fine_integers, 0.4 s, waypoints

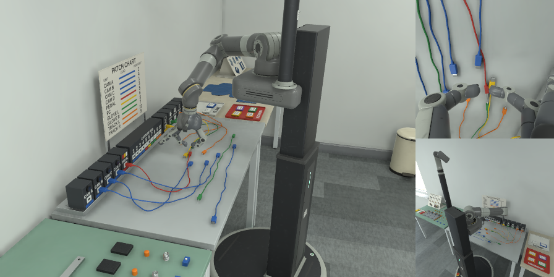R 367 147 79, 9 -9 -99, 96 29 6, 17, tips 0 -21 158, 30 125 156, 0 19 160, -30 122 160. Base. Camera -506 1521 820, 45 -80 -40, -87 -50 1
36735,14750,7874,18058,24137,-272,1675,0,-2129,15765,3034,12526,15639,0,1876,16014,-3034,12178,15961,0,0,0

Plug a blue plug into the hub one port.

34027,18858,6950,19867,22826,-367,1686,0,-2142,15687,3034,12519,15647,0,1816,16004,-3034,12571,15572,-3,0,3
